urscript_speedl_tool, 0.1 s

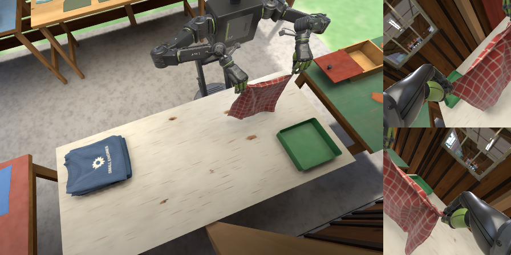R 220 798 594, 22 95 -24, 62 -32 -71, 0, tips 15 39 125, 20 52 126, 4 49 126, -13 47 122, -28 49 109. L 511 802 701, 1 95 -32, -2 32 95, 0, tips 15 -41 124, 22 -48 125, 4 -48 126, -12 -47 122, -27 -49 110. Base. Camera 1138, -4 90 43, 100 4 0

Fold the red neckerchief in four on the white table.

speedl(in_tool([0.038, -0.042, -0.135, -0.22, -0.06, 0.17]), a=5) # right
rq_move(255) # right
set_thumb([0.000, 0.000, 0.000]) # right
set_index([0.000, 0.000, 0.000]) # right
set_middle([0.000, 0.000, 0.000]) # right
set_ring([0.000, 0.000, 0.000]) # right
set_little([0.000, 0.000, 0.000]) # right
speedl(in_tool([0.013, 0.046, -0.136, 0.17, -0.04, -0.10]), a=5) # left
rq_move(255) # left
set_thumb([0.000, 0.000, 0.000]) # left
set_index([0.000, 0.000, 0.000]) # left
set_middle([0.000, 0.000, 0.000]) # left
set_ring([0.000, 0.000, 0.000]) # left
set_little([0.000, 0.000, 0.000]) # left
set_base([0.000, 0.000, 0.00])
